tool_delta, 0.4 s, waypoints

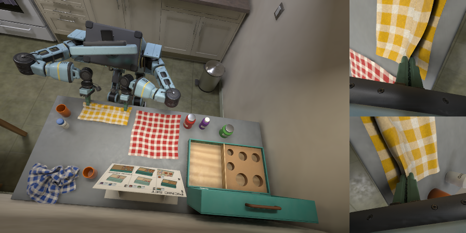R -450 1081 578, -8 82 -56, -12 -57 -82, 2. L -198 1080 555, -7 84 -54, 11 55 83, 2. Base. Camera 1111, 12 90 43, 99 -13 0

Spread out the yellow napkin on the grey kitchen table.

R500500500501500500499 L500500500500500500499 B500500500
